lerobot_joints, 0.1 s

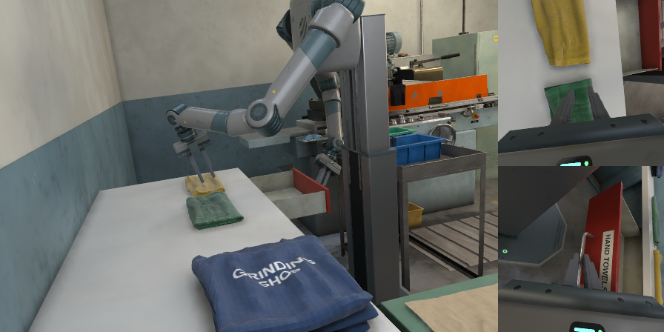R joints -48 34 -39 86 -139 -26 -102, 25 -208 717, 60 45 -66, 73 1 68, 12. L joints 40 5 -48 74 49 -105 138, 547 -6 920, -28 -12 -95, -96 2 28, 34. Torso joints 941. Base. Camera 683 1445 1287, -20 -95 -23, -97 23 -11
{"right_j1.pos": -47.7, "right_j2.pos": 34.2, "right_j3.pos": -39.2, "right_j4.pos": 85.6, "right_j5.pos": -139.2, "right_j6.pos": -25.5, "right_j7.pos": -101.6, "right_grip.pos": 9, "left_j1.pos": 40.1, "left_j2.pos": 4.5, "left_j3.pos": -47.7, "left_j4.pos": 73.7, "left_j5.pos": 48.6, "left_j6.pos": -105.2, "left_j7.pos": 137.7, "left_grip.pos": 27, "t1.pos": 941.2, "forward.pos": 0.0, "left.pos": 0.0, "turn_left.pos": 0.0}

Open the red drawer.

{"right_j1.pos": -48.1, "right_j2.pos": 34.5, "right_j3.pos": -40.3, "right_j4.pos": 85.0, "right_j5.pos": -139.4, "right_j6.pos": -26.8, "right_j7.pos": -100.9, "right_grip.pos": 0, "left_j1.pos": 40.0, "left_j2.pos": 4.5, "left_j3.pos": -47.7, "left_j4.pos": 73.8, "left_j5.pos": 48.6, "left_j6.pos": -105.2, "left_j7.pos": 137.7, "left_grip.pos": 27, "t1.pos": 941.1, "forward.pos": 0.1, "left.pos": 0.0, "turn_left.pos": 0.0}
